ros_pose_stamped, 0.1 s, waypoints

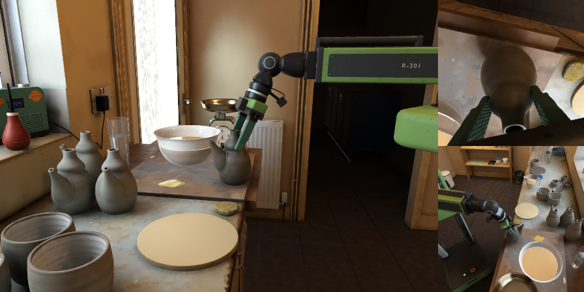R 483 449 136, 14 38 -91, -94 34 -1, 63. Camera -270 1058 388, 78 -57 -26, -59 -81 0
pose: {position: {x: 0.4833, y: 0.4494, z: 0.1364}, orientation: {x: -0.563, y: 0.799, z: 0.118, w: 0.173}}
gripper: {position: 0.0625}

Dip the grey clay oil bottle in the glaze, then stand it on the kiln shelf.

pose: {position: {x: 0.4830, y: 0.4490, z: 0.1751}, orientation: {x: -0.564, y: 0.798, z: 0.121, w: 0.172}}
gripper: {position: 0.0534}
